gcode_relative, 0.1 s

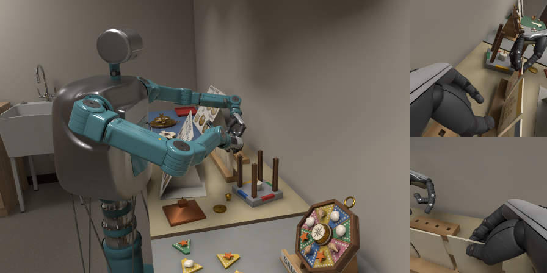R 476 196 135, -25 66 -70, 94 35 0, 0, tips 16 40 124, 21 52 125, 5 52 125. L 468 380 139, -49 -61 -62, -85 50 18, 15, tips 15 -26 124, 16 -68 125, 6 -44 74. Base. Camera 566 -1136 648, -14 94 -32, 99 14 -4

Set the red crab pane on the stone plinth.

T1 G91 G1 X0.5 Y-0.4 Z8.7 A0.0 B0.0 C-0.2 S0.0
T2 G91 G1 X0.0 Y0.0 Z0.0 A0.0 B0.0 C0.0 S14.9
